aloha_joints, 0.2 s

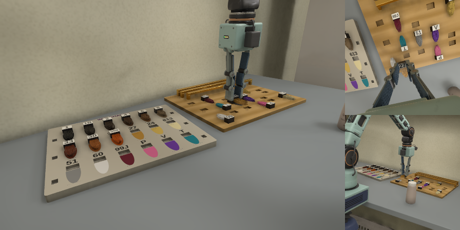R joints 4 26 -10 103 6 50 -8, 511 -97 85, 3 -1 -100, -14 -99 0, 23. Torso joints 352. Base. Camera 156 405 275, 73 -56 -40, -62 -78 -4
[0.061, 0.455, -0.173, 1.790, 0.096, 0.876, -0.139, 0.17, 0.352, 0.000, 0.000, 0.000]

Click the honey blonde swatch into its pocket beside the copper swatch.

[-0.031, 0.450, -0.158, 1.799, 0.091, 0.879, -0.021, 0.00, 0.352, 0.000, 0.000, 0.000]
